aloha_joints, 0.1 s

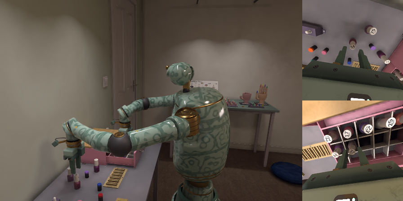R joints 91 12 -86 97 117 -114 -59, 457 9 98, 0 0 -100, 1 -100 0, 31. L joints 92 43 -80 73 119 -112 -114, 603 323 110, 0 1 -100, 1 -100 -1, 37. Torso joints 252. Base. Camera 97 1113 661, 17 -96 -23, -98 -18 1
[1.608, 0.754, -1.395, 1.268, 2.070, -1.953, -1.989, 0.33, 1.588, 0.202, -1.497, 1.684, 2.047, -1.987, -1.025, 0.28, 0.252, 0.000, 0.000, 0.000]

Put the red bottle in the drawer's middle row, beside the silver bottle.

[1.608, 0.754, -1.395, 1.268, 2.070, -1.954, -1.988, 0.33, 1.643, 0.260, -1.489, 1.749, 2.121, -2.007, -1.005, 0.28, 0.252, 0.000, 0.000, 0.000]
